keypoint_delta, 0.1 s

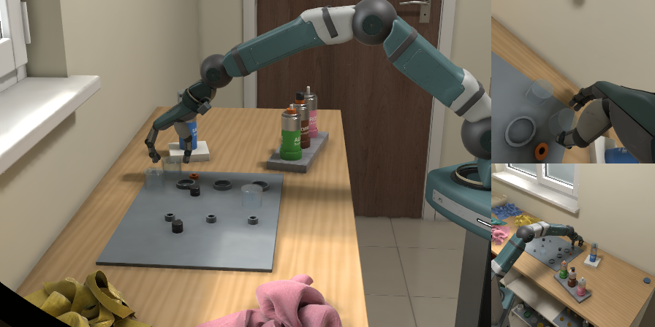R -179 556 1511, 0 100 0, -98 0 21, 57, tips 15 11 124, 24 83 125, 6 83 125. Base. Camera 1411, 0 35 94, 100 1 0

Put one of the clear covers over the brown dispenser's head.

R500510500504500499495500501t500500500i500499500m500500500 B500500500
